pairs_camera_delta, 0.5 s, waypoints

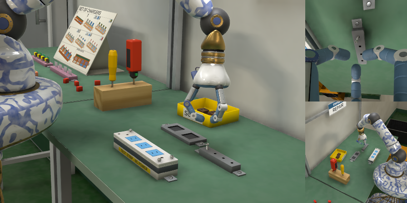R 144 53 1158, -5 100 7, 99 5 -12, 24, tips 0 -20 133, 17 10 133, -17 10 132. Base. Camera 467, 3 -96 -28

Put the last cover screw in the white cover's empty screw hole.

position x=+0 y=-11 z=-5 rotation rx=+13.0 ry=-8.0 rz=-2.0 grip=-1 thumb thumb_x=+0 thumb_y=+0 thumb_z=+0 index index_x=+0 index_y=+0 index_z=+0 middle middle_x=+0 middle_y=+0 middle_z=+0
